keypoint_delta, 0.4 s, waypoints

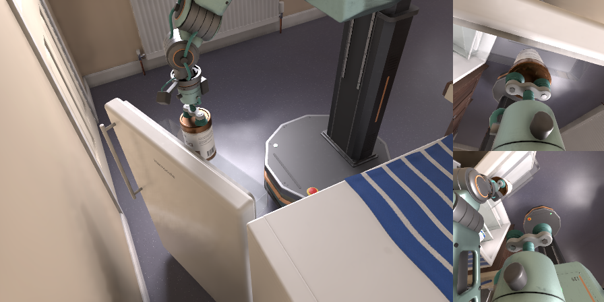R -82 303 829, 0 100 0, -41 0 91, 40. L -129 572 682, 1 100 0, -69 0 72, 0. Camera 1443, -6 71 70, 100 9 0

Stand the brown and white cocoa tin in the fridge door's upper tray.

R501500500 L495537494499499501499499501
